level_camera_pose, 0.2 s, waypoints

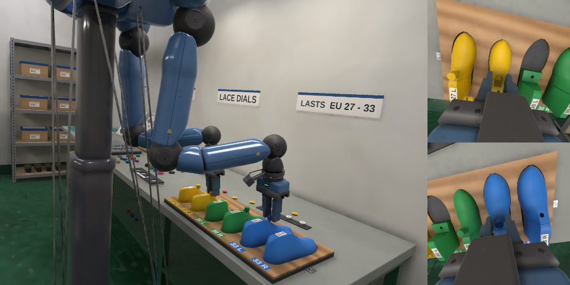R 214 343 858, 10 99 9, 58 1 -81, 28. L 30 355 1080, 13 99 8, 59 -1 -81, 28. Base. Camera 436, 1 15 99, 100 -9 0
R554586465510599509558501419028 L507589520513599508559499419028 B500500500

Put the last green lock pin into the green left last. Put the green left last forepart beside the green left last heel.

R554583465511599509559500419068 L507587520513599508559499419028
